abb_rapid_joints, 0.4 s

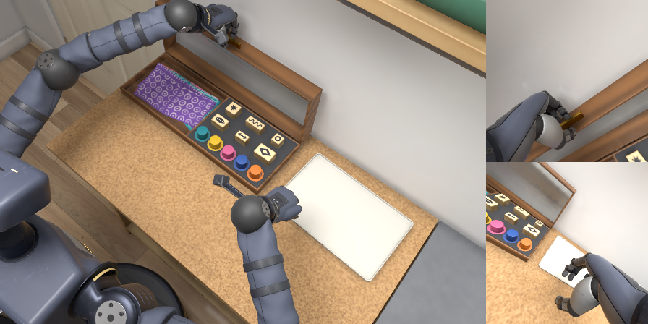R joints 113 82 -88 129 -103 87 -123, 442 -337 143, 0 0 -100, 98 -18 0, 37, tips 15 20 125, 24 73 125, 6 73 126, -10 40 66, -21 39 59. L joints 110 5 -88 45 72 -67 40, 754 18 253, 21 -2 -98, -97 8 -21, 7, tips 15 -32 124, 15 -64 126, 6 -44 75, -10 -40 66, -21 -39 59. Torso joints 517. Base. Camera 55 -492 1081, 43 27 -86, 57 -82 2
T_ROB_R: MoveAbsJ [112.6,81.5,-88.0,129.2,-103.4,86.6,-122.9], vmax, fine, tool0;
T_ROB_R: g_MoveTo 37.5;
T_ROB_R: Set_thumb [15.4,20.4,124.5];
T_ROB_R: Set_index [23.7,72.6,125.3];
T_ROB_R: Set_middle [6.1,73.2,125.6];
T_ROB_R: Set_ring [-9.6,40.5,66.1];
T_ROB_R: Set_little [-21.3,38.6,59.5];
T_ROB_L: MoveAbsJ [110.0,4.6,-88.3,45.2,71.7,-66.7,39.9], vmax, fine, tool0;
T_ROB_L: g_MoveTo 6.8;
T_ROB_L: Set_thumb [15.1,-31.9,124.4];
T_ROB_L: Set_index [15.2,-63.8,126.1];
T_ROB_L: Set_middle [6.2,-43.6,74.8];
T_ROB_L: Set_ring [-10.1,-40.2,66.5];
T_ROB_L: Set_little [-21.0,-39.4,59.4];
Set_torso [516.6];
Set_base [0.0,0.0,0.0];

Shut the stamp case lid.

T_ROB_R: Set_thumb [15.5,20.3,124.5];
T_ROB_R: Set_index [23.7,73.0,125.3];
T_ROB_R: Set_middle [6.0,73.3,125.6];
T_ROB_R: Set_ring [-9.7,40.5,66.2];
T_ROB_R: Set_little [-20.9,38.7,59.2];
T_ROB_L: MoveAbsJ [110.6,9.3,-88.6,55.9,70.0,-68.9,45.9], vmax, fine, tool0;
T_ROB_L: g_MoveTo 4.4;
T_ROB_L: Set_thumb [15.0,-32.0,124.4];
T_ROB_L: Set_index [15.2,-59.8,125.1];
T_ROB_L: Set_middle [6.2,-44.3,74.3];
T_ROB_L: Set_ring [-10.2,-39.6,66.0];
T_ROB_L: Set_little [-21.4,-39.1,59.3];
